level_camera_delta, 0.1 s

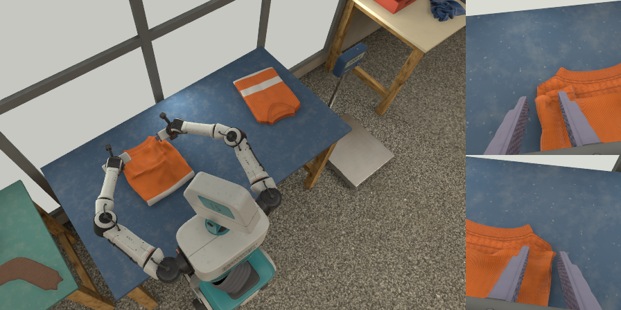R -338 1639 1036, -46 83 31, 72 15 67, 45. L -536 1639 879, -19 83 52, 83 -14 54, 47. Base. Camera 1684, 2 87 49, 100 -3 0

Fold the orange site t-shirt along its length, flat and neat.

R500502500 L500502500 B500500500
